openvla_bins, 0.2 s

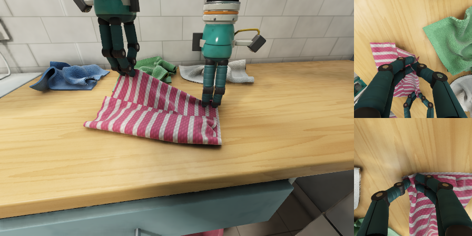R 75 -45 348, 0 83 55, -11 55 -83, 10, tips 0 -14 145, 12 13 147, -12 13 147. L -109 -111 334, 0 83 55, 28 -53 80, 0, tips 0 5 146, 12 -6 147, -12 -6 147. Base. Head -11 35. Camera 1059, 0 -82 -57

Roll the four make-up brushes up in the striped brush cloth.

129 128 129 128 128 128 0 128 138 122 128 120 124 128 121 124 128 128 128 128 128 128 0 128 128 128 128 128 128 128 128 128 128 128 128 128 128
